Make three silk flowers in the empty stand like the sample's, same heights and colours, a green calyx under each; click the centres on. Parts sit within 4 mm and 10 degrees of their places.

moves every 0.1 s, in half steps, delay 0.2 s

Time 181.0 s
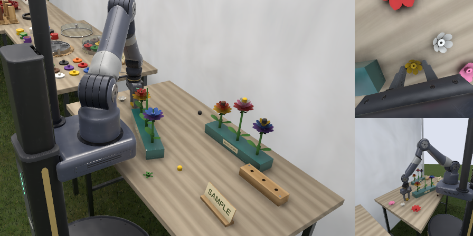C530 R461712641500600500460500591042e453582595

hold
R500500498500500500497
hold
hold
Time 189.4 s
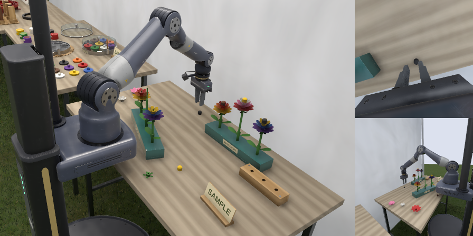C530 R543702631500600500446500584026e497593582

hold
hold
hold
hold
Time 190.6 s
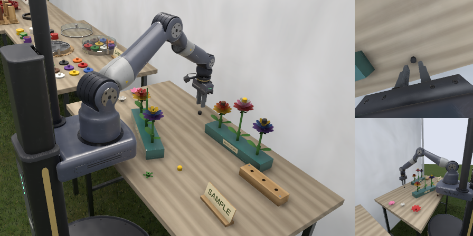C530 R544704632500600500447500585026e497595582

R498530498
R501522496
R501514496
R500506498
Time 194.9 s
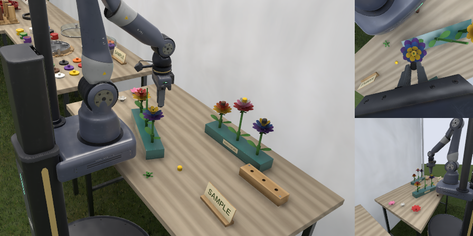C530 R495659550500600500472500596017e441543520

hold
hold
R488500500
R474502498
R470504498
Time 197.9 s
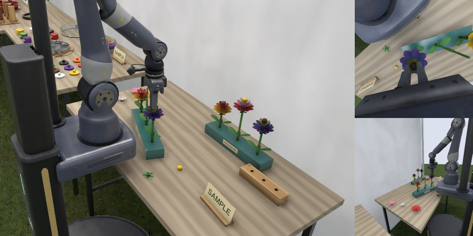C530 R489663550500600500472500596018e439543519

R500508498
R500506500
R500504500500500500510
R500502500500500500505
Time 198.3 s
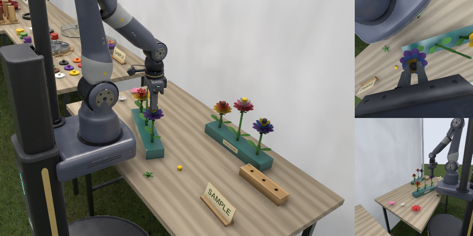C530 R489664550500600500472500596018e440543519

hold
hold
hold
hold
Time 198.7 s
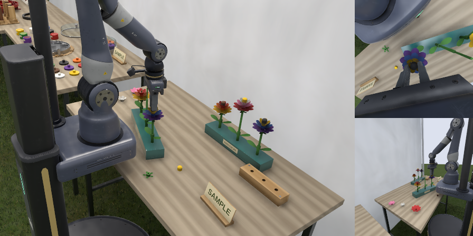C530 R489664550500600500472500596023e440543520

R500476498
R500450498
R500426500
R502416500
R500426500
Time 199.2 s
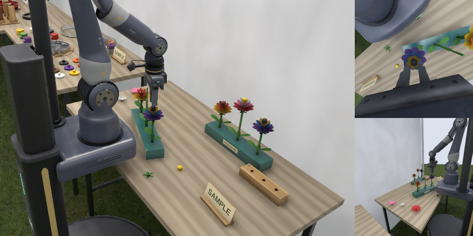C530 R489655550500600500472500596023e432544514

R500444498
R502468500
R502490500
hold
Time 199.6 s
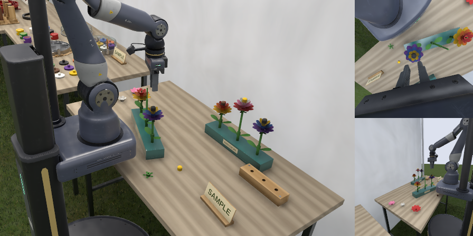C530 R489642550500600500472500596023e424545509

hold
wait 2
B498502500
B493509500
B486519499
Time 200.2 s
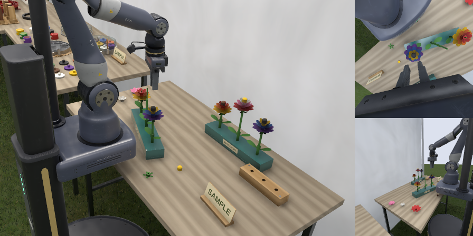C530 R489642550500600500472500596023e424545510

B479529499
B473536498
B468542498
B464548498
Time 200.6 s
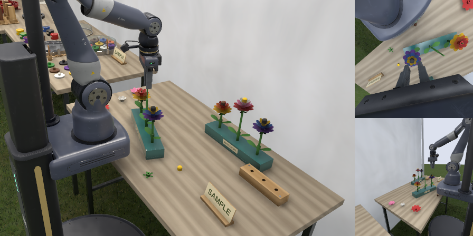C530 R478642553500600500473500596023e411545514

B462552498
B461553498
B462551498
B463550498
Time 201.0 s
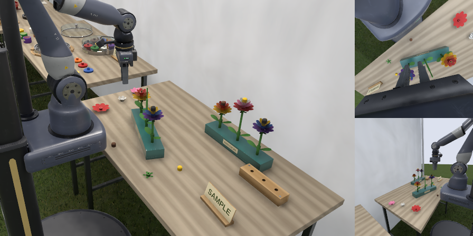C530 R453642562500600500473500596023e385545523

B467545498
B472538498
B477530498
B484521499
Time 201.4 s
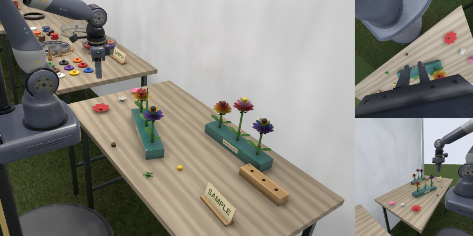C530 R429642570500600500474500597023e362545531

B491513500
hold
hold
hold
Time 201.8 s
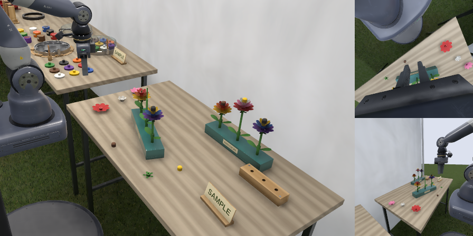C530 R419642573500600500474500597023e355545534

hold
hold
R511522493500500500503
R524548485500502502500
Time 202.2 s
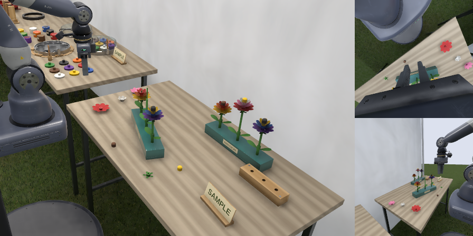C530 R420642573500600500474500597023e355545534

R535570479
R542584475500502502500
R544590472498502502500
R548592472498502502500
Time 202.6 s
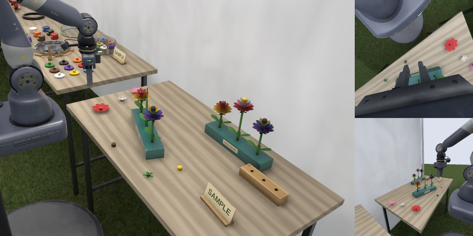C530 R426656569498600500475499597026e368543542

R546590472498502502500
R546592472500504502500
R546590472500504502500
R546590472498502502500
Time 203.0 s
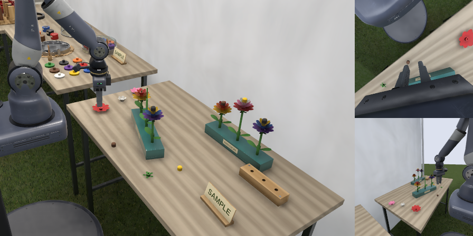C530 R436676563496600499477500597026e395546551

R544592474498502502500
R539588477500502502500
R529576482500502502500
R518558488
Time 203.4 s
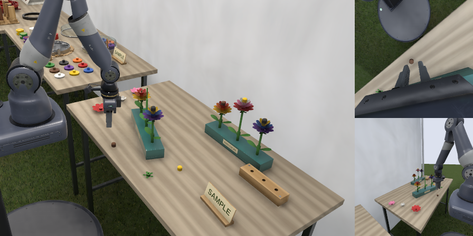C530 R445696557493600499479500598026e422557553

R507530495
hold
hold
hold
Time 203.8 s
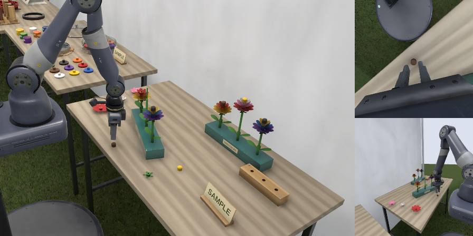C530 R448704555493600499479500598026e430564553

R500516500
R502532498
R502536498
R500530498
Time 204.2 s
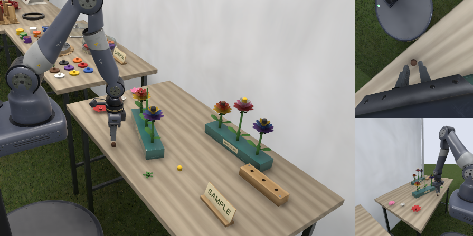C530 R448708555493600499479500598026e433566554

R500522498
R500514498
R500508498
hold
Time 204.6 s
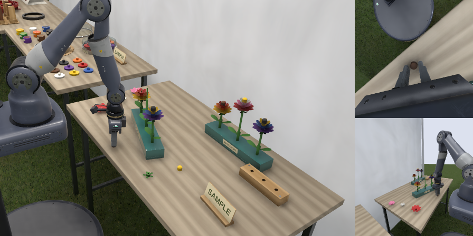C530 R448713555493600499479500598026e438571554

hold
R500500500500500500474
hold
hold
hold
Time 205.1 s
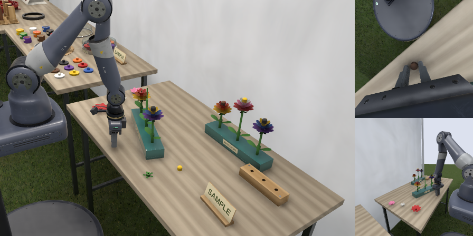C530 R448714555493600499479500598020e439571554

hold
hold
R498472500
R500440502
R506416513
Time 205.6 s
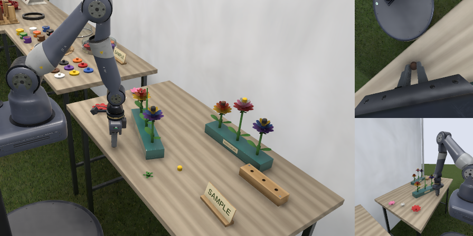C530 R448713555493600499479500598018e437569554

R513404526
R523404541
R529410554
R538422566
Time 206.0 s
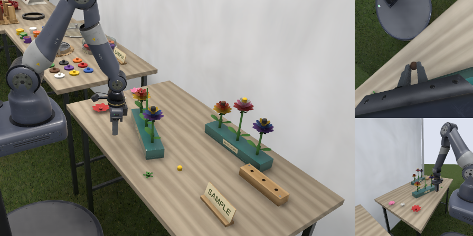C530 R451694559493600499479500598018e420556554

R542430574500498500500
R547440583500496500500
R549448587502496500500
R549456587502496500500
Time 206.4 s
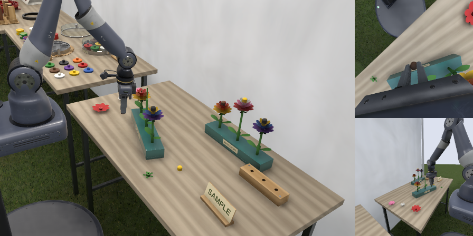C530 R460677574493600498478501598018e412553559

R552460592500494500500
R552470594500494500500
R548480589
R535498567502498500500
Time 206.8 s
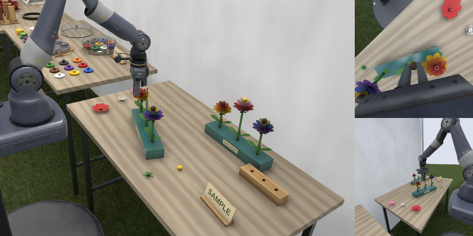C530 R471668593493600497475501597018e416557567

R524512544
R511512520
R503504506
hold
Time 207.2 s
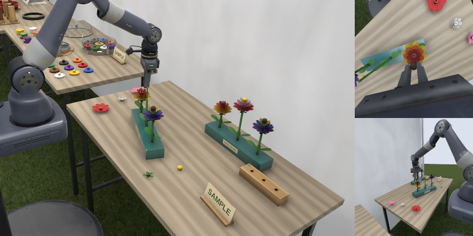C530 R479668606493600498473500596018e422562573

hold
hold
hold
R499498496
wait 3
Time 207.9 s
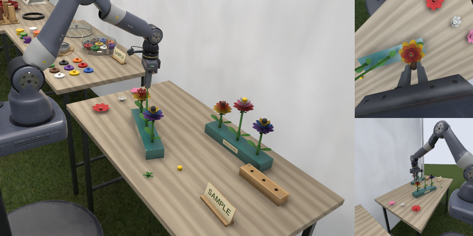C530 R479669606493600498473500596018e422562573

R487500494
R475500491
R473502490
R477504493
R485506494
